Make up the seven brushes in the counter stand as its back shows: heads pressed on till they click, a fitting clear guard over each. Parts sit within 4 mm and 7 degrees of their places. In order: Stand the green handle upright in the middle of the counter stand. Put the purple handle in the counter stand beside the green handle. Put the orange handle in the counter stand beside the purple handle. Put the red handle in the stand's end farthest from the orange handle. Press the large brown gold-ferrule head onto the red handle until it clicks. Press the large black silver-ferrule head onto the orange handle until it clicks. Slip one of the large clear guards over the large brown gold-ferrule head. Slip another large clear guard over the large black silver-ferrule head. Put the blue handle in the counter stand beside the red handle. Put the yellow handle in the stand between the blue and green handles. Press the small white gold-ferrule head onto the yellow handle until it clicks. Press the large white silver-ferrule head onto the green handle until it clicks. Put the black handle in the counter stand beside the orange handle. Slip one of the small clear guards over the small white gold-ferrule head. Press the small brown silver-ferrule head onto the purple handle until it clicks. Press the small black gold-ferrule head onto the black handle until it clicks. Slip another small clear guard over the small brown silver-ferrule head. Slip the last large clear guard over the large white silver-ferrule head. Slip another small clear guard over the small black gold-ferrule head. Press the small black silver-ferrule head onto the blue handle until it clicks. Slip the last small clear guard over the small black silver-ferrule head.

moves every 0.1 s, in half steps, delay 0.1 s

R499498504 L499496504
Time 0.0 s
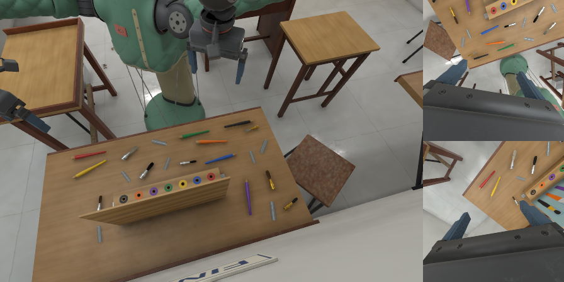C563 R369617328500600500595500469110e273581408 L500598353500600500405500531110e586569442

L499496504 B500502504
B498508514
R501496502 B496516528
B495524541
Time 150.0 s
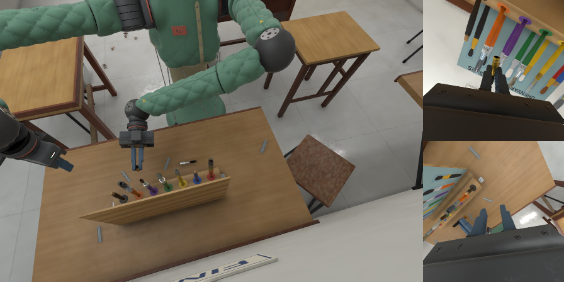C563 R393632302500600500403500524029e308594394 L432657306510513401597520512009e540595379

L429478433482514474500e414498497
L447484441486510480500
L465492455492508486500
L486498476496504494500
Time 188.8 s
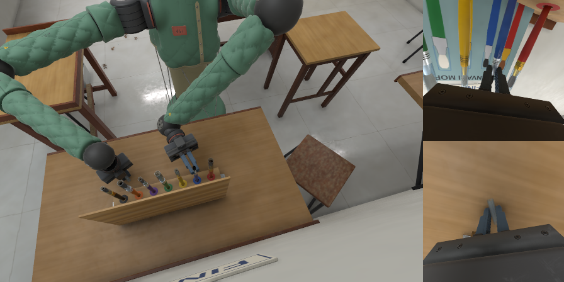C563 R408700315500600500573500569013e308622388 L483659307550494414587499550009e539572388

L500508504
L500500504506500502518
hold
L502498504
hold
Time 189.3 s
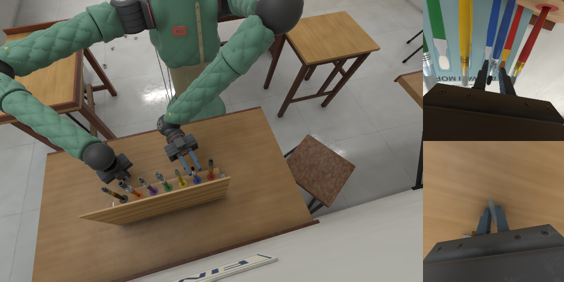C563 R408700315500600500573500568013e307622388 L483659307550496413587498550027e540572388

R502496504
R502494504 L500494506
R504488504 L498496508
R510474502494502500500e506492494 L494498522
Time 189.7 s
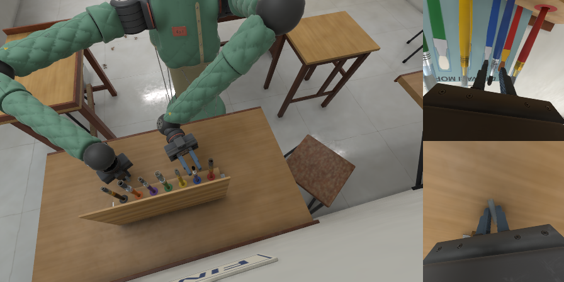C563 R408700315500600500573500568013e307622388 L483659307550497413587499550027e540572388

R518458500488504498500e502488498 L495498538
R532446499478506494500e502486500 L509500560
R544442497470508491500 L527504574498500500505
R554442497466510489500 L549508579e530498505
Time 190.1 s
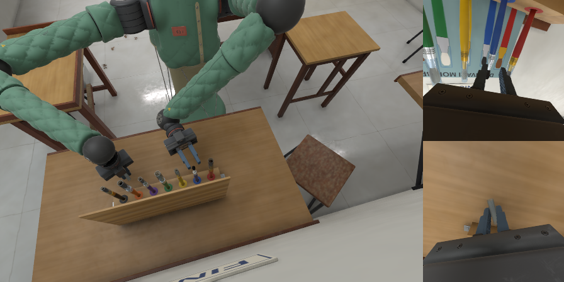C563 R413691315503599488575506566013e307619390 L483660316550497413587499550027e542570389

R556442497466512489500 L565510577e540494507
R560444499466512487500 L577514573e548496509
R560444499466510487500 L581514569
R562446501466510487500 L585512565
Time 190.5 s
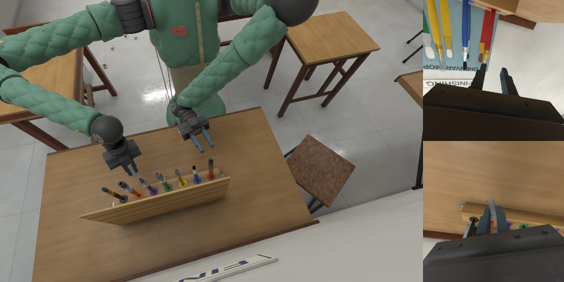C563 R424681314509594466581513557013e307617389 L495662330549496413587499549032e550568392

R562446501466510485500 L587510560
R564448501466508485500 L589512560e556498517
R566448503466508485500 L587512558
R568448503466508483500 L575510553
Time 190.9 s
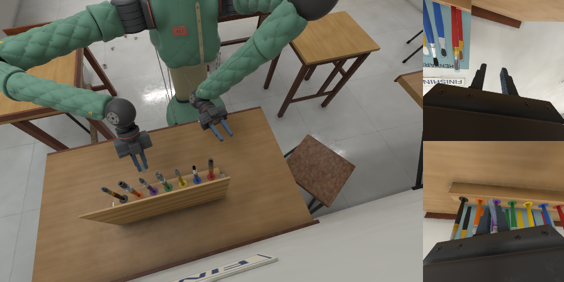C563 R437670313515581443586518548013e310616386 L513665343549496413587499549032e563567396

R566450501468508483500e537498465 L559508543
R566452499468508483500 L536504527
R564454499466508481500 L516500512
R564456499466506481500
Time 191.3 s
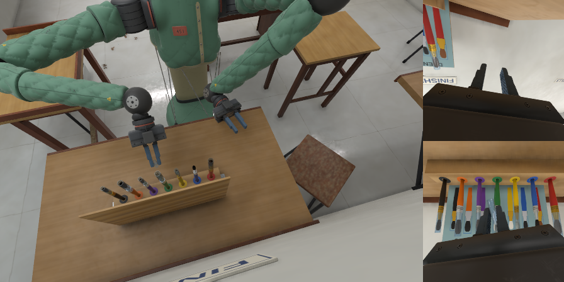C563 R451659313520563424591517538013e317615379 L526667352549496413587499549032e571566399

R566454499466504481500 L500498504
R564454497468504481500e551512459
R562456497468504481500e557514459
R562458495466504481500e555520459
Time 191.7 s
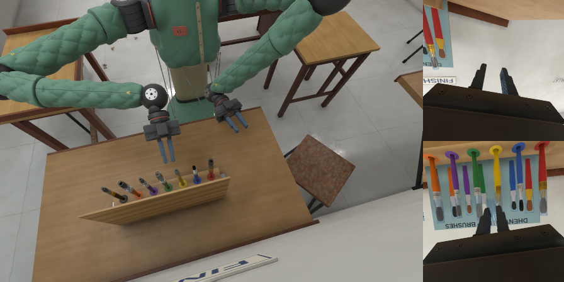C563 R464650312524539411595511531013e327618371 L526667353550496413587499550032e572566400

R560462493466504481500e559528459
R556464487468502481500e557530463
R550468485470502481500e553528467
R538480485478500486500
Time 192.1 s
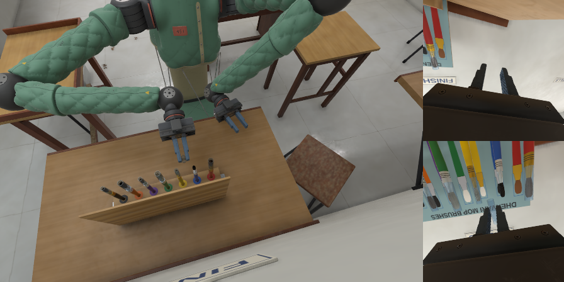C563 R477642310525514404596504526013e338622363 L527667353550496413587499550032e572566399

R526490488484500492500
R514494492
hold
hold
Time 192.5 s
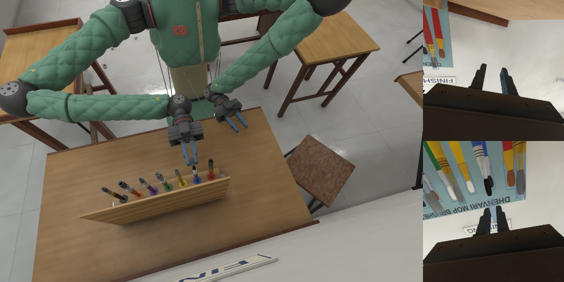C563 R483640307525500403597500525013e344625359 L526667353550496413587499550032e571566399

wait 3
L502498502
hold
hold
R502500502
R502506502
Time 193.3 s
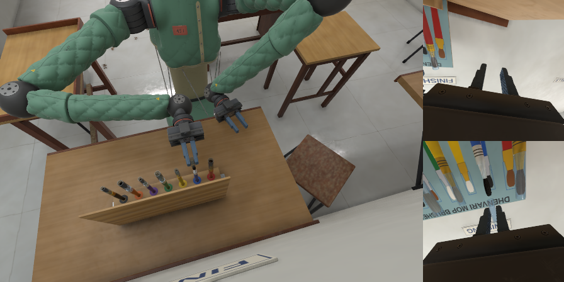C563 R483640307525500403597500525013e344625359 L527667353550496413587499550032e571566399

R502516504
R502526504
R502536504e506526496
R502544502e508524496
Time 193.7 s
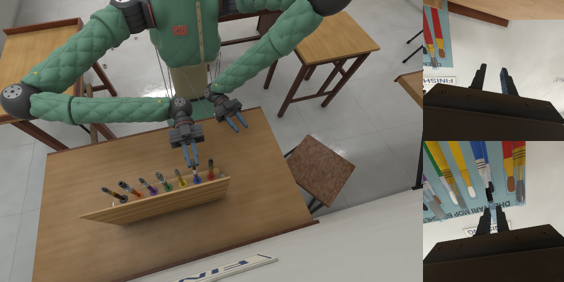C563 R483645307525500403597500525013e345627359 L527667353550496413587499550032e571566399

R502542502e506524496 Le502506500
R502536502e504528498
R500524504500500498500e506518498
R500512504e504510498
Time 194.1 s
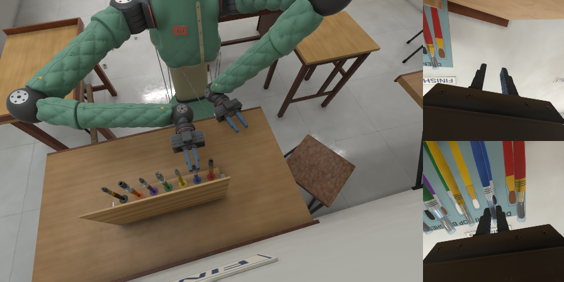C563 R483654307525500403597500525013e345632359 L527667352550496413587499550032e571566399

hold
R502502502
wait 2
R502498502500500500500
hold
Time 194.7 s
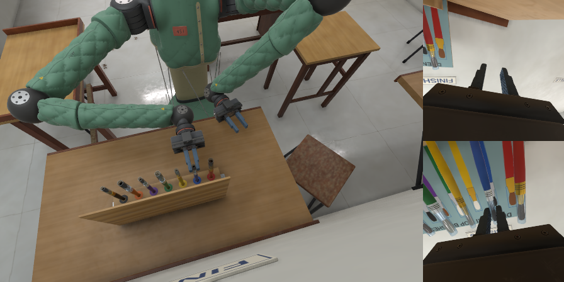C563 R483655307525499403597499525013e346633359 L527667353550496413587499550032e572566400

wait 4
R502496502
hold
hold
hold
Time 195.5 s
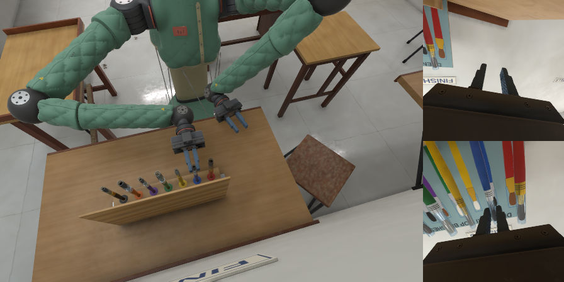C563 R483655306525499403597499525013e346633359 L527667352550496413587499550032e572566400

hold
hold
R500496504500500500516
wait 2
R502498502
hold
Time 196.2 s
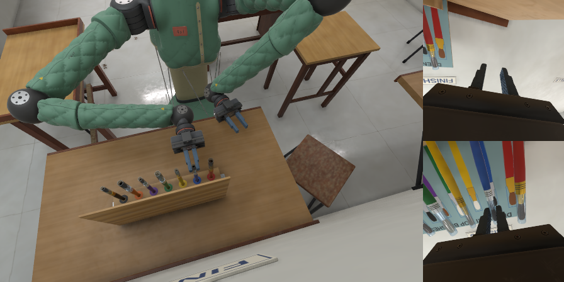C563 R483655307525499403597499525013e345633359 L527667353550496413587499550032e572566400

hold
hold
R500498506
R500500510500500502500
